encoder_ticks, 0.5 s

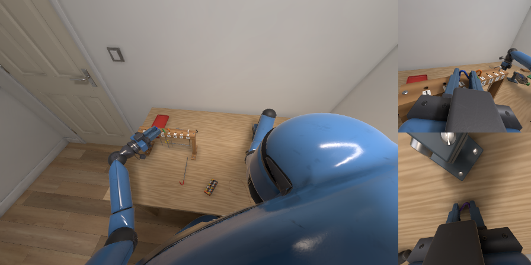R joints 60 33 66 0 -100 162, 355 -692 792, 0 0 -100, 66 75 0, 26. L joints -13 20 85 81 -60 -73, 615 -103 998, 32 -95 0, -95 -32 0, 26. Torso joints 616. Base. Head -33 50. Camera 95 -42 1538, 54 -35 -77, -54 -84 0
2730,2428,2803,2046,913,3886,26,1900,2278,3010,2971,1369,1221,26,616,0,0,2048,1673,2616

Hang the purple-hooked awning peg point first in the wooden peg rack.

2729,2429,2799,2046,916,3886,0,1899,2278,3006,2973,1370,1218,41,616,0,0,2048,1673,2616
